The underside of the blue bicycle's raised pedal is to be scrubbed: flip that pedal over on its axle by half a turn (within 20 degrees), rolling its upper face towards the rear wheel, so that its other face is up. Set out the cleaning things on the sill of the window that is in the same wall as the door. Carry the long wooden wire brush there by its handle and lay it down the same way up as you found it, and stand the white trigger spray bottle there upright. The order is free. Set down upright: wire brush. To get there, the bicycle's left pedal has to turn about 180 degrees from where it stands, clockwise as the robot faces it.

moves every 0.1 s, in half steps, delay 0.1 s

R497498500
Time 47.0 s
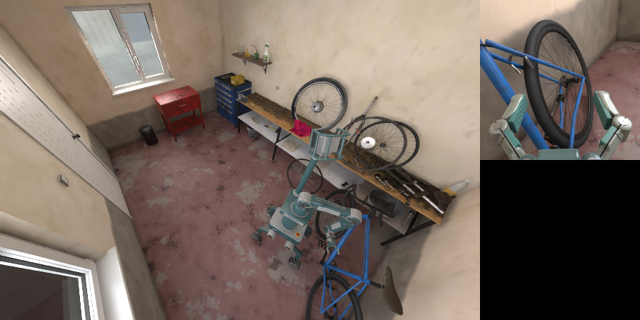C547 R711901335487514402403519515070

B498497503
B492489510
B483477520
B475466529
B470458536
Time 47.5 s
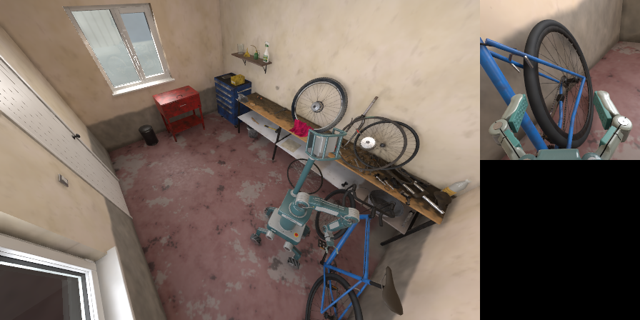C547 R707901336492513401402519511070

B467453541
B465450544
B465451543
R501496502 B467455541
B472461536
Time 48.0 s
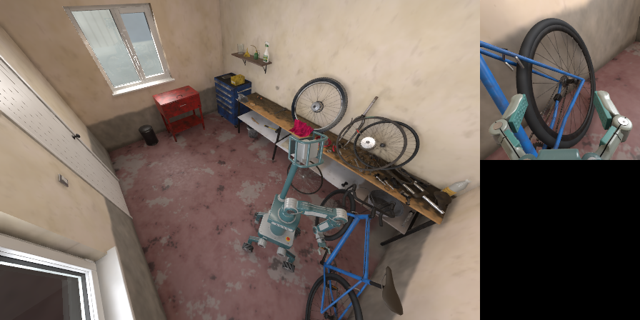C547 R689901333509514401402519494070

B477469529
B484478521
B492489511
hold
hold
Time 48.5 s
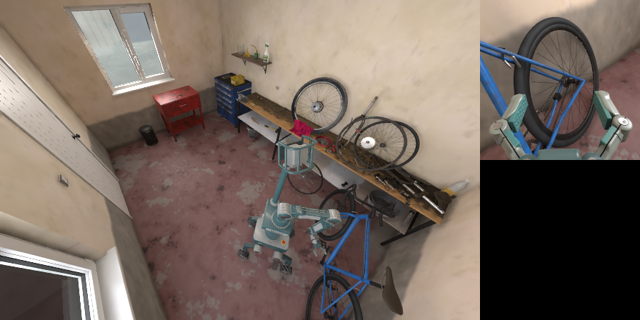C547 R683901332515514402403520488070

hold
hold
hold
R501502504498496504480 B500500500
R503508510494494509500
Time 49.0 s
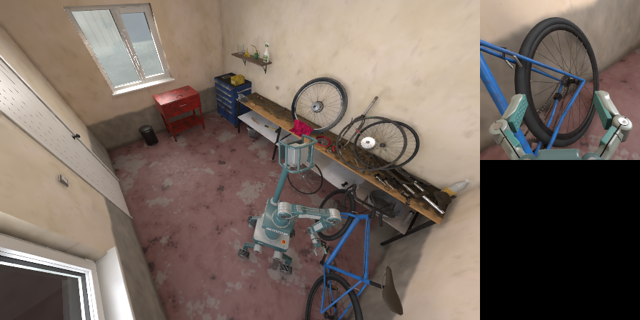C547 R683901333515514402403519487070

R508516517492490513500
R508520521492488519500
R511524524490484523500
R513528528486482525500
R514530532485482526500
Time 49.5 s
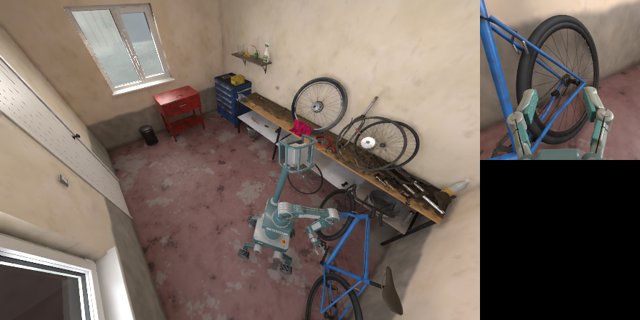C547 R686907339525509404403501475050

R514532532487482527500
R514532529487480527500
R514530529486480528500
R514530532486480528500
R514530532487480527500
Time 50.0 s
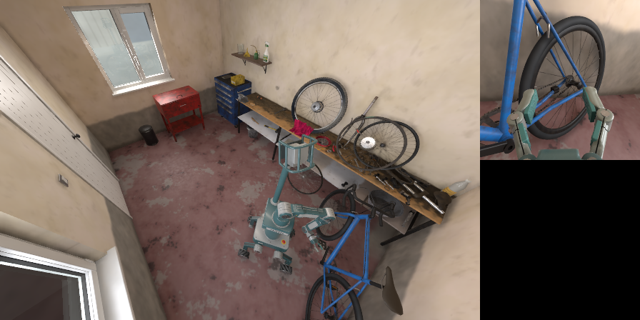C547 R691916347540504408412472461050

R514532532487480527500
R514532529486480528500
R514532529485480526500
R513532530485482526500
R514532532487482527500
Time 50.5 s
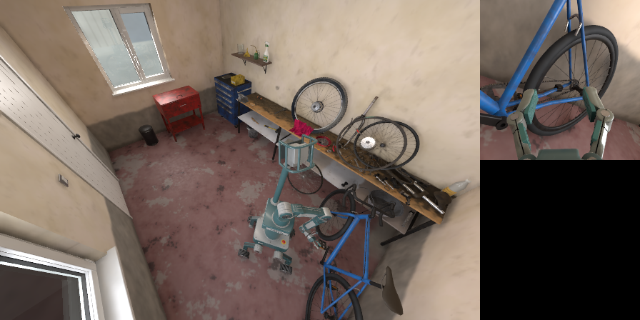C547 R695927357556505417434443452050

R515532531487480527500
R514532529486480528500
R514530532486480528500
R514530532487480527500
R513532530487482527500
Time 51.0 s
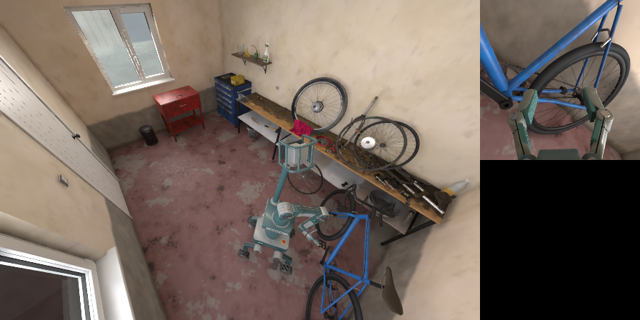C547 R699935365567510427458424451050

R513532530486482528500
R513532530486480528500
R514532529487480527500
R513534530487480527500
R513534530485480526500
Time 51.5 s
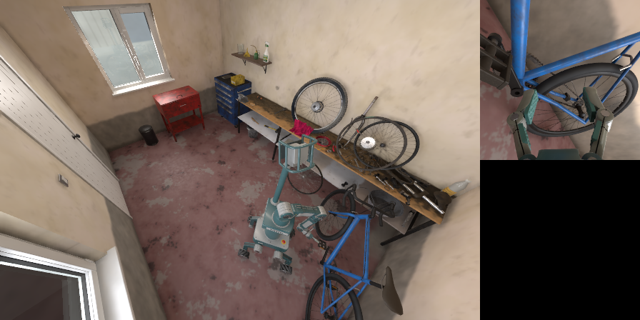C547 R704946375576521439491410458050

R513536528485480526500
R513538528485480526500
R512538526485480526500
R511540524485478524500
R508544521483478520500
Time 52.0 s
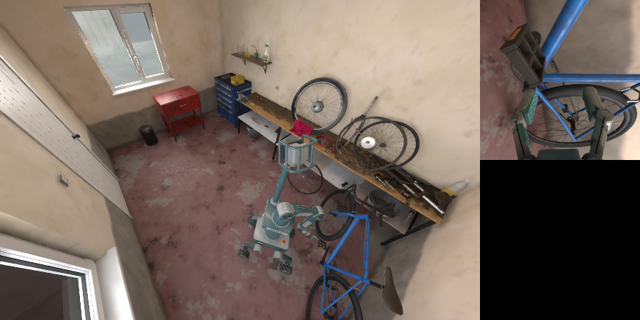C547 R707956381580530448518406472050

R506544511484480515500
R504544505484480509500
R501538502486482505500
R497526500491488504500
R497512500497494502500
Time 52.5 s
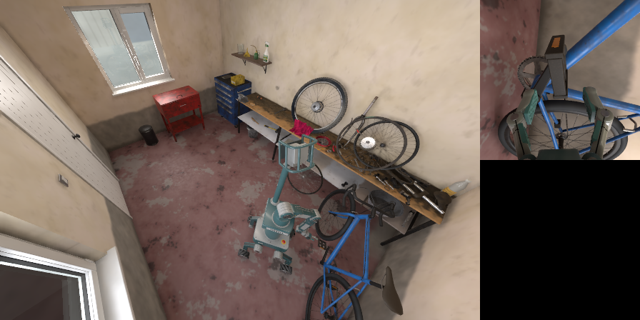C547 R709968384585532458531405491050

hold
hold
R499496498500500500500
R502498496
R515500486499498498500
R528504474496496498500
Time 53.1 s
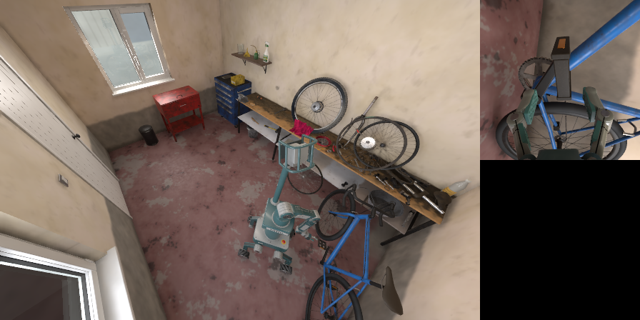C547 R709969384586532459532406493050

R537508470
R539510471499498498500
R536508478
R531508485
R518502491
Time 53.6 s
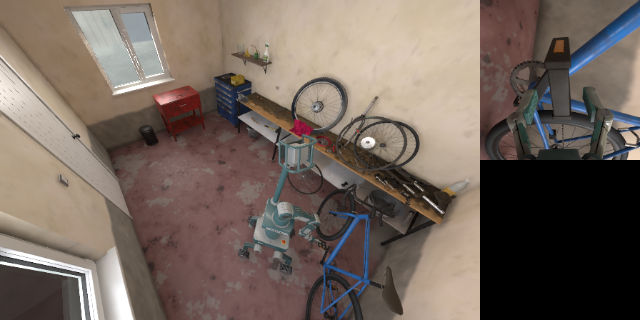C547 R719972377587530461531405495050

hold
hold
R500498500500500500466
hold
hold
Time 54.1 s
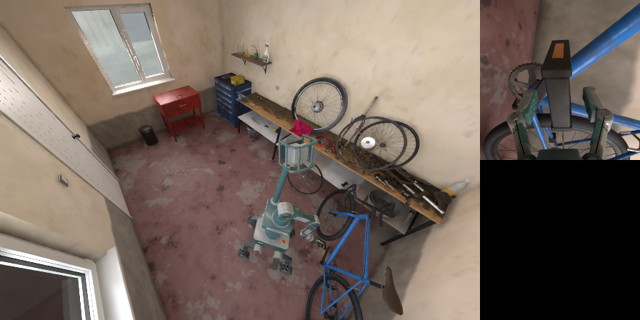C547 R721973376587530461531405495048

hold
hold
R499496498500500500494
R499496498504500499500
R500498500521508492500
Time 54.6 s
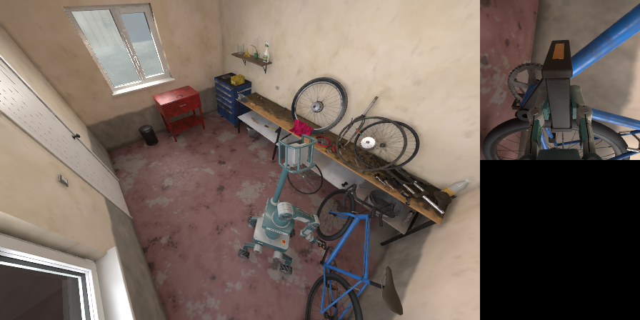C547 R721973376587530461530405495019

R498498501542516483500
R499496498565522474500
R499496498582528466500
R500498500587532463500
R498498501590532460500
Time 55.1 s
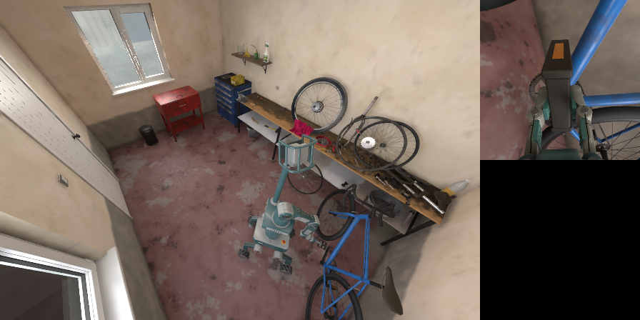C547 R721973376587530461507414450019

R500496500590532460500
R499496498589532459500
R499496498587532460500
R499496498589534459500
R499496498587534460500
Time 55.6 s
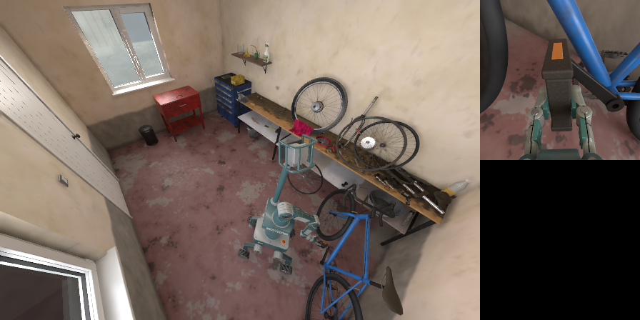C547 R721973376587531461461494408019

R497498500589532462500
R497498500590532460500
R498498497590534460500
R498498497589536462500
R496500495587534463500
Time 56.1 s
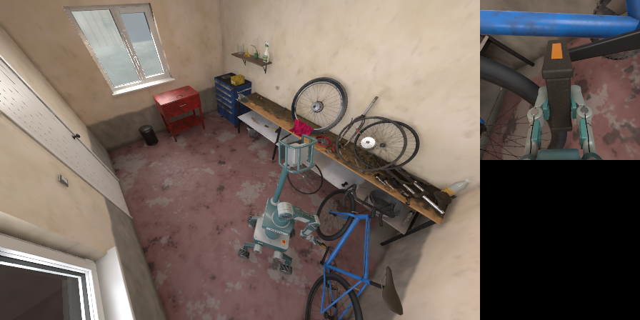C547 R721973376588530462453570446019

R495500496570528470500
R495500496554522479500
R495502496532514489500
R495502496512506499500
hold
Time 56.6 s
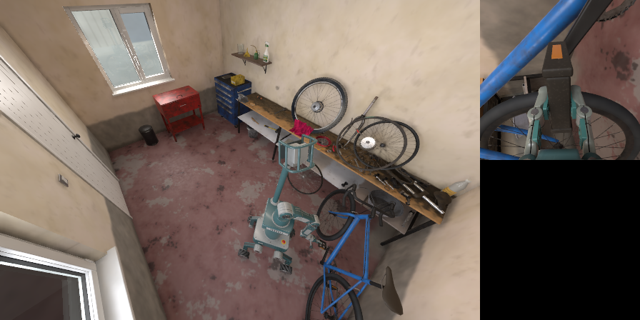C547 R722972376588529461470595505019

hold
R495500496501502504526
hold
R498500497500500503500
hold
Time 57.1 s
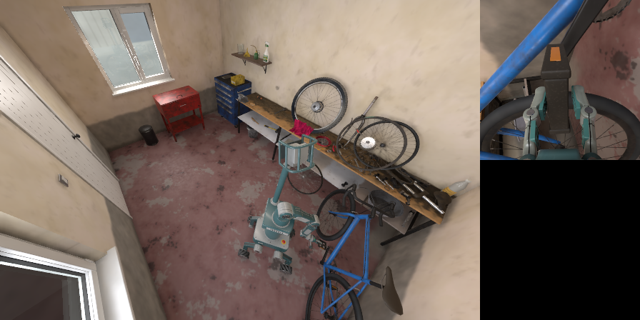C547 R721973376587530461469595505033

hold
hold
R486492505
R465484516
R449470528501500502500
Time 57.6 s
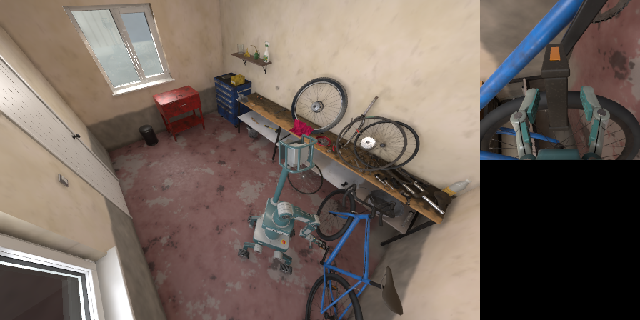C547 R719972376587531461469595505045

R444458539504502505500
R457444547508502514500
R482428553512504523500
R499418556515506526500
R502418556515506526500
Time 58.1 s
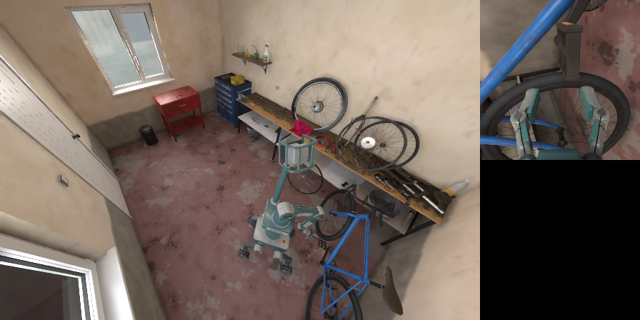C547 R709958389581545462457589513045

R500416560515504526500
R495418561514504522500
R491420562510504517500
R485420564511504514500
R481424564508502511500
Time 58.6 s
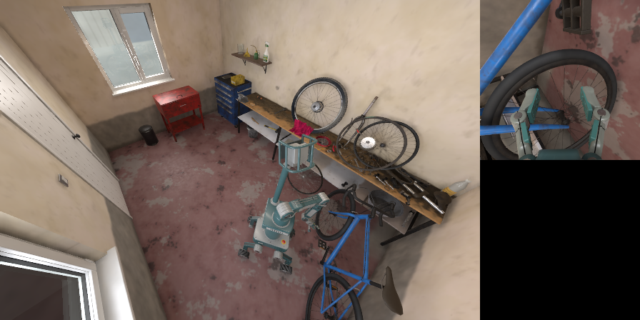C547 R707935407567566466440575526045

R479426566506500508500
R476426565506502508500
R477430560506502505500
R479440553506500505500
R482450543504500505500
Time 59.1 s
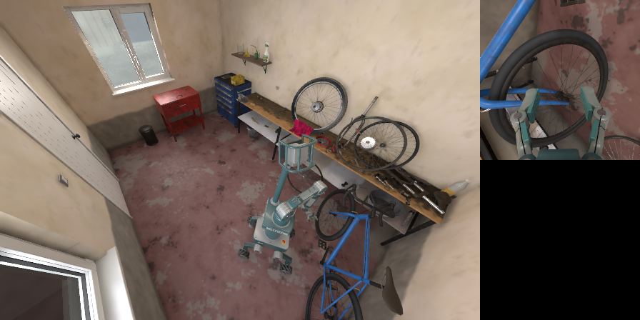C547 R701918423563571469435570530045

R487464530502502503500
R494484512
hold
hold
hold
hold
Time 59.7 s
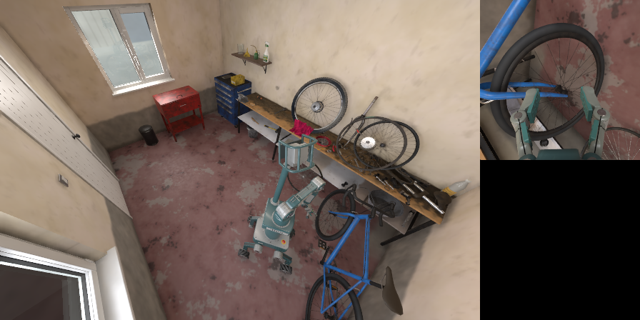C547 R699912428561573470434568531045

hold
R499494498
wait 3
B500501500
B498505502
B496511504
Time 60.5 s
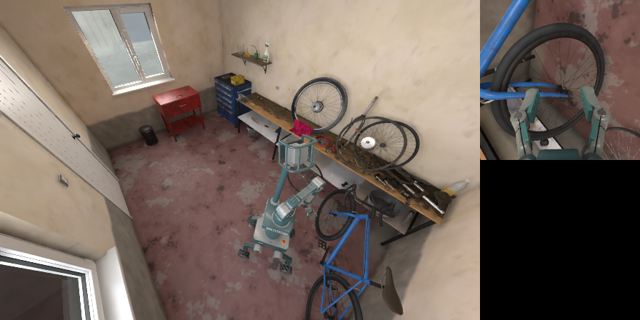C547 R699912428561573470434568531045

R498496501 B494517506
B492523508
B490528511
B488532513
B486536514
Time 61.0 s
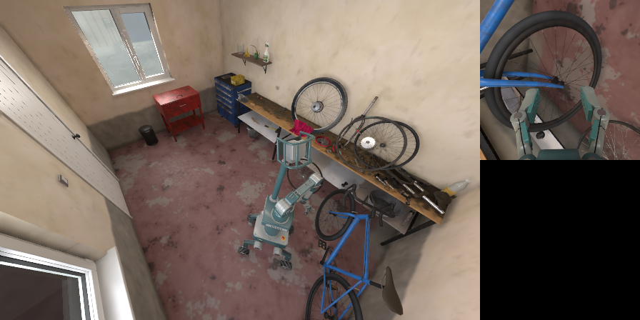C547 R698912441562573472433568530045

B484541516
B483546517
B482550519
B480554521
B478557522
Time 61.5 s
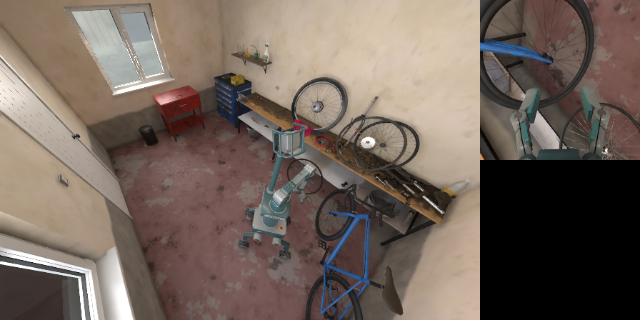C547 R693912473564573476432568526045

B477559523
B476562524
B475564525
B475566526
B474568526
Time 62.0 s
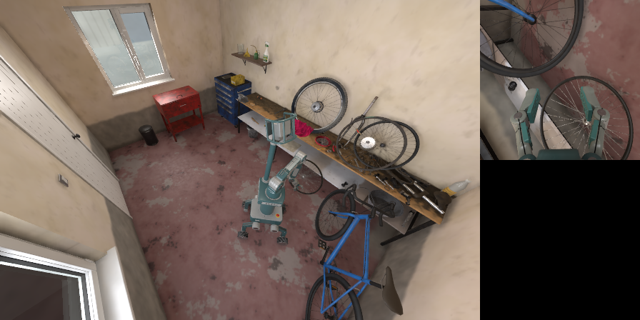C547 R683912517566573482430568519045

B474569526
B473569526
B474567526
B474567526
B474566526
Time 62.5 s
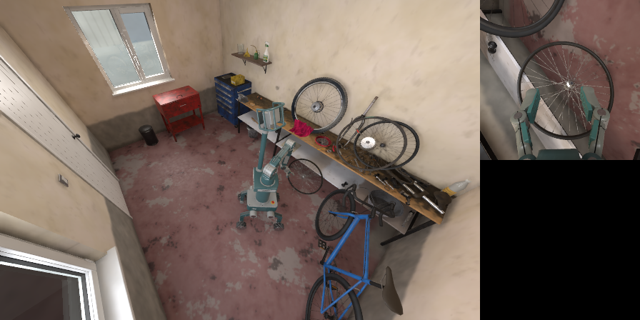C547 R668912566567573488428568512045

B475566526
B476564525
B477562523
B478558522
B479554521
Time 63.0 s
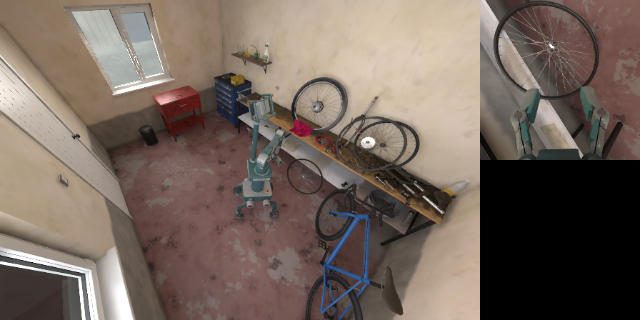C547 R646912614568573495427568504045

B480550520
B482547519
B484544517
B486539515
B487534513
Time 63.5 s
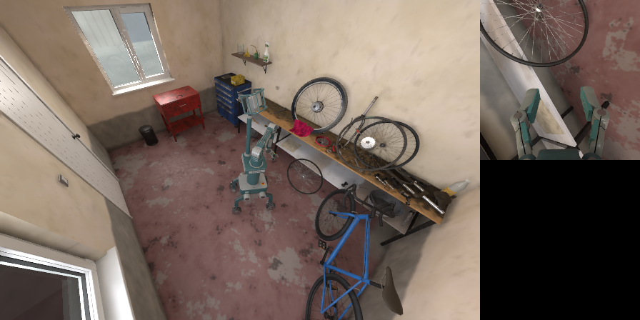C547 R630912643568573500427568500045

B489529511
B491524509
B493519507
B495514505
B498508503
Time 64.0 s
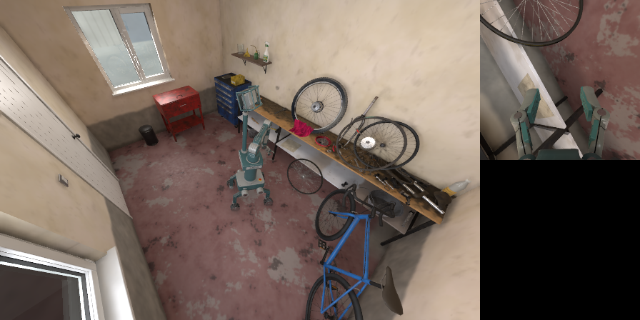C547 R619912661568573502427568497045

hold
B501503502
B502508503
B503516505
B504523507
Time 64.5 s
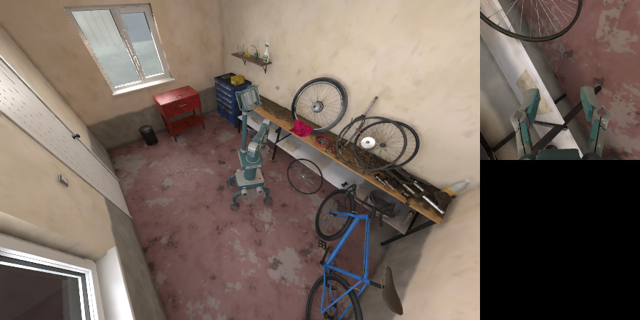C547 R618912665568573503427568496045

B505528509
B506532511
B507537513
B508542515
B509546516
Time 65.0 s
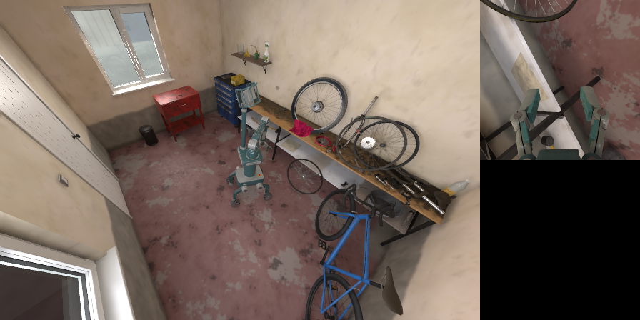C547 R614912684568573506427568493045

B510550517
B511554519
B512559520
B512562521
B512564522
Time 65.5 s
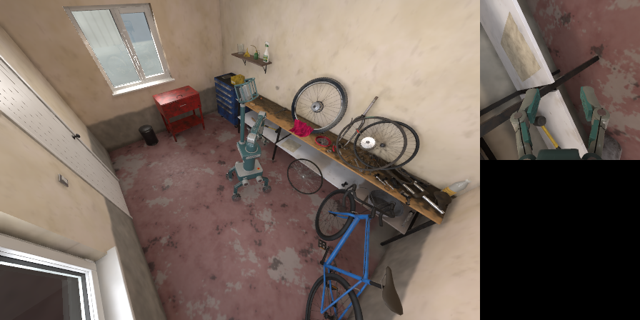C547 R606912722567573511428568488045

B512566524
B512568524
B513570524
B513572525
B514572525
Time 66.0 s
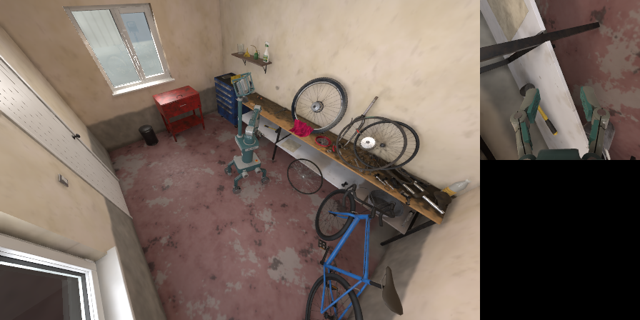C547 R594912761566573516429568482045

B513572525
B513571524
B513571524
B514570524
B513567524
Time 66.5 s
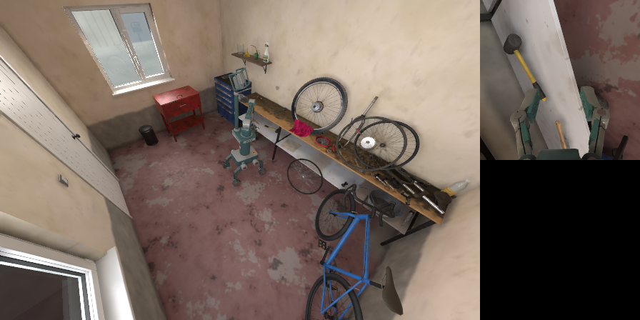C547 R576912806564573522431568475045

B512564523
B511562522
B511559520
B511556519
B510553518
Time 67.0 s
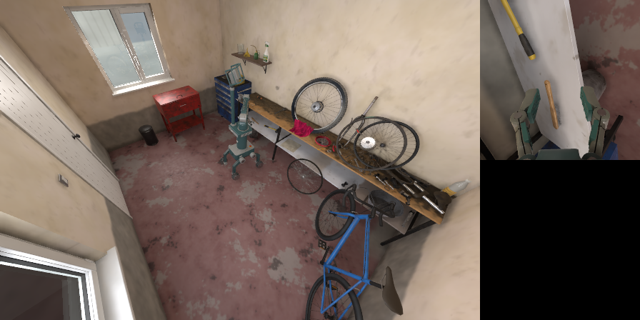C547 R556912844562573528434568469045

B509548517
B509543515
B508539514
B507534512
B505528510
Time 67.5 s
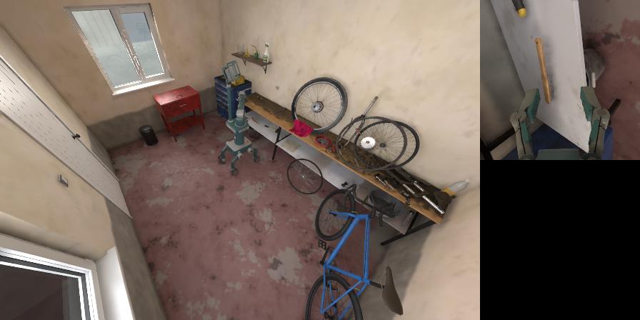C547 R540912872560573532436568465045

B505523508
B504518506
B503512504
B501506502
hold
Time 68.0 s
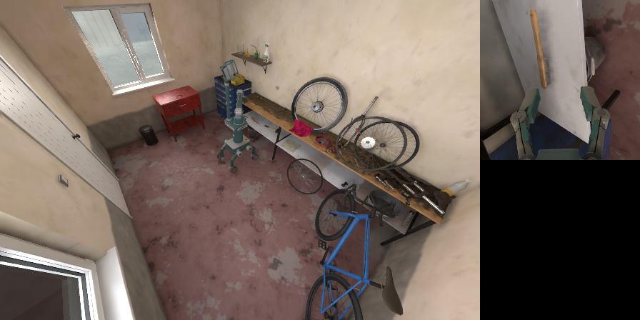C547 R532912884560573533437568464045

hold
R512508503504500495486
R526522511508498487500
R539534516511496482500
R550540520514496479500
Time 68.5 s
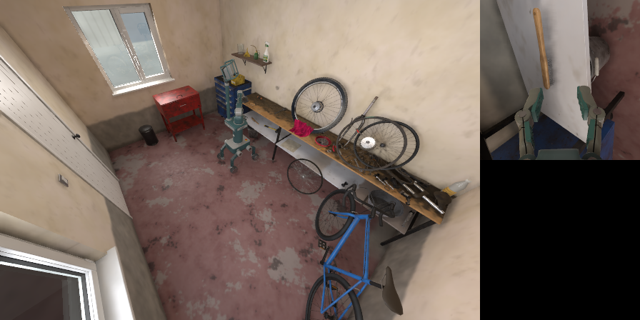C547 R534914885563569536440572465032

R560550523518496474500
R565556527520496470500
R567556527520496470500
R569556526520496470500
R569556526520496470500
